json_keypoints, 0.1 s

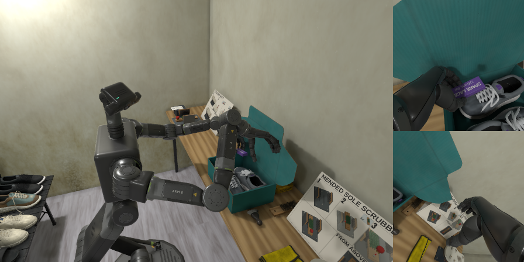R 581 -247 1212, 20 -41 -89, 98 7 18, 82, tips 15 -2 125, 21 95 125, 4 95 125, -12 96 121, -28 95 107. L 672 123 985, 7 -51 -86, -100 -5 -5, 30, tips 15 -23 124, 21 -68 126, 4 -68 125, -12 -68 122, -28 -64 109. Base. Camera 76 -922 1762, 26 84 -48, 95 -30 -2
{"right": {"points": [557.0, -197.9, 1318.5, 530.6, -251.2, 1202.5, 630.5, -243.7, 1221.1], "thumb": [14.9, -1.8, 124.9], "index": [21.2, 95.2, 125.1], "middle": [4.4, 95.0, 125.5], "ring": [-12.4, 95.5, 121.3], "little": [-27.8, 95.5, 106.8]}, "left": {"points": [663.5, 184.0, 1087.9, 647.0, 122.1, 983.4, 697.0, 124.6, 986.1], "thumb": [14.9, -22.7, 124.4], "index": [20.9, -67.8, 125.6], "middle": [4.4, -67.9, 125.2], "ring": [-11.9, -68.1, 121.8], "little": [-27.9, -63.8, 109.0]}, "base": [0.0, 0.0, 0.000]}

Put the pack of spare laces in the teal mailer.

{"right": {"points": [557.4, -197.8, 1318.3, 530.7, -251.2, 1202.3, 631.1, -243.7, 1221.0], "thumb": [15.0, -2.1, 124.8], "middle": [4.4, 94.6, 125.5], "ring": [-12.4, 95.3, 121.6], "little": [-28.2, 97.1, 106.8]}, "left": {"points": [665.7, 177.9, 1080.0, 656.1, 115.9, 976.1, 691.5, 116.9, 978.3], "thumb": [15.6, -44.7, 118.4], "index": [20.3, -54.6, 122.1], "middle": [4.2, -62.0, 123.4], "ring": [-12.4, -66.4, 121.3], "little": [-27.8, -64.6, 109.0]}, "base": [0.1, 0.0, 0.000]}
